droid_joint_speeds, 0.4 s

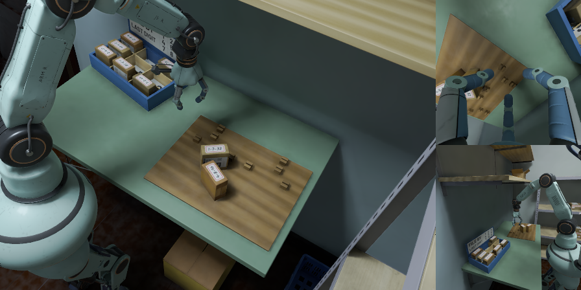R joints 23 20 107 3 49 -30, 429 -178 185, 1 0 -100, 100 10 1, 58, tips 0 -37 146, 32 18 147, -32 19 147. Torso joints 310. Base. Camera -302 -671 1047, 57 28 -78, 53 -85 8

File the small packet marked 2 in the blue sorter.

[0.36, 0.09, -0.13, 0.04, 0.06, 0.29, 0.60, 0.000, 0.000, 0.000, 0.000, 0.000, 0.000, 0.000, 0.000, 0.000, 0.000, 0.000, 0.000, 0.000]
